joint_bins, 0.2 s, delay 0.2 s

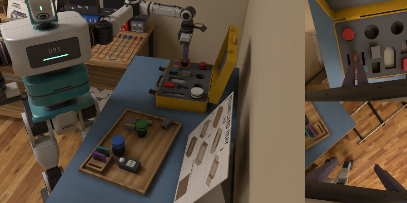R joints 118 57 -97 118 -69 97 -118, 372 -236 219, 0 0 -100, 0 -100 0, 128. L joints 87 132 -86 96 92 -92 12, 91 677 109, 0 0 -100, 74 -68 0, 7. Torso joints 373. Base. Camera 1299 -187 934, -70 38 -60, 48 88 0

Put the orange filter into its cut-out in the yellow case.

128 128 128 128 128 128 128 255 129 128 121 128 126 134 128 0 128 128 128 128
